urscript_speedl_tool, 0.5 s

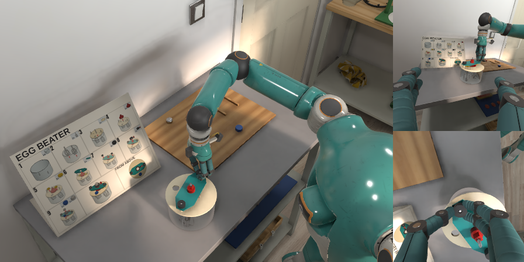R 8 1032 821, 0 100 0, 59 0 -81, 11, tips 0 -14 144, 12 15 146, -12 14 146. L 64 972 425, -49 7 87, 87 0 49, 126, tips 0 75 145, 12 -74 147, -12 -74 147. Base. Camera 1170, 0 72 70, 100 0 0

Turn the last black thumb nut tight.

speedl(in_tool([0.001, 0.001, -0.001, 0.00, -0.01, -0.04]), a=5) # right
rq_move(221) # right
set_thumb([0.000, -0.071, 0.040]) # right
set_index([0.000, 0.060, 0.026]) # right
set_middle([0.000, 0.057, 0.025]) # right
speedl(in_tool([0.000, 0.000, 0.000, 0.00, 0.00, 0.00]), a=5) # left
rq_move(0) # left
set_thumb([0.000, 0.000, 0.000]) # left
set_index([0.000, 0.000, 0.000]) # left
set_middle([0.000, 0.000, 0.000]) # left
set_base([0.000, 0.000, 0.000])
